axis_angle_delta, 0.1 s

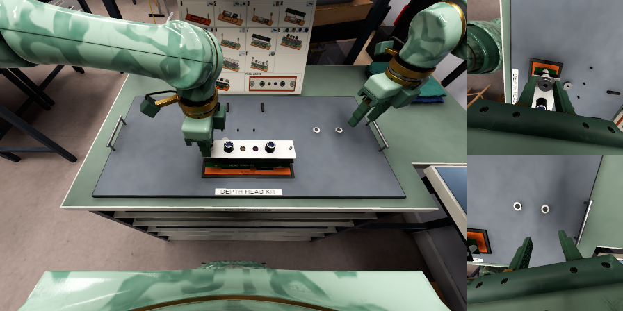R 496 -333 111, 1 1 -100, 32 -95 -1, 50. L 417 61 103, 0 0 -100, 100 -7 -1, 32. Base. Head 0 58. Camera 172 0 452, 53 0 -85, 0 -100 0

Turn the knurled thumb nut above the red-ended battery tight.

right position: 0.0 0.0 0.0
left position: 0.0 0.0 0.0; rotation: 0.00 0.00 1.00 25.3; gripper: 3.3
head: -0.1 -0.2
